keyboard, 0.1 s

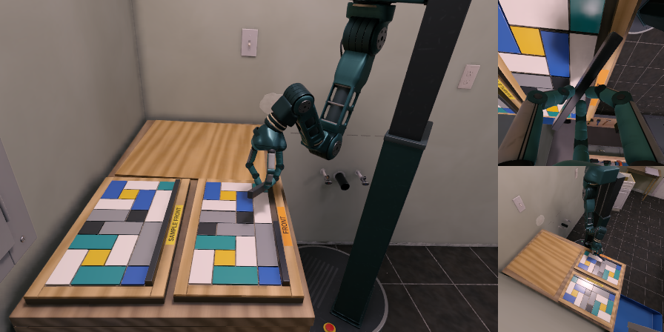R 73 453 723, -1 94 -33, 92 -12 -37, 18, tips 0 -20 153, 14 8 151, -14 8 152. Base. Camera 565, 3 49 87, 100 -6 0

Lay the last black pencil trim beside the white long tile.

> d6 f4 w3 i2 q3 x15
